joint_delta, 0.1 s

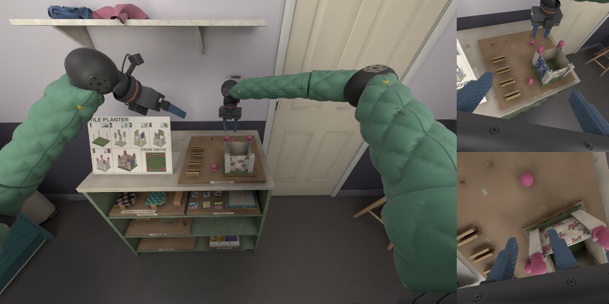R joints 103 33 -110 83 -78 79 71, 906 -176 187, -1 0 -100, -40 -91 0, 44. L joints 64 39 -38 130 -112 88 30, 676 77 411, 53 -53 -66, -69 -72 2, 110. Torso joints 701. Base. Camera 151 -16 623, 78 -15 -61, -19 -98 0

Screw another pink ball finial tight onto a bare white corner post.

R487498504485488495404500 B500500500
